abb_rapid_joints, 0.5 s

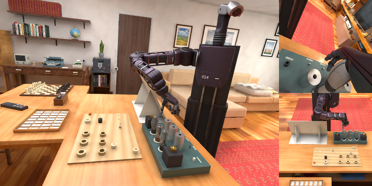R joints 75 63 -92 117 110 -61 -65, 362 -155 957, -2 -1 -100, -33 95 0, 55, tips 12 -1 105, 17 82 106, 4 51 94, -9 33 56, -18 33 50. Torso joints 724. Base. Camera 1074 27 1259, -85 -44 -28, -48 88 8
MoveAbsJ [75.4,63.0,-92.3,117.2,110.3,-61.1,-64.9], vmax, fine, tool0;
g_MoveTo 55.0;
Set_thumb [12.2,-1.2,104.8];
Set_index [16.7,81.6,105.8];
Set_middle [4.4,51.1,94.3];
Set_ring [-8.5,33.4,56.0];
Set_little [-17.7,33.4,49.8];
Set_torso [723.5];
Set_base [0.0,0.0,0.0];

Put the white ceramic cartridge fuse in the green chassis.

g_MoveTo 60.9;
Set_thumb [12.2,-10.9,102.8];
Set_index [12.9,88.5,104.3];
Set_middle [4.7,36.3,62.9];
Set_little [-17.7,32.5,49.8];
Set_base [0.0,0.1,0.0];
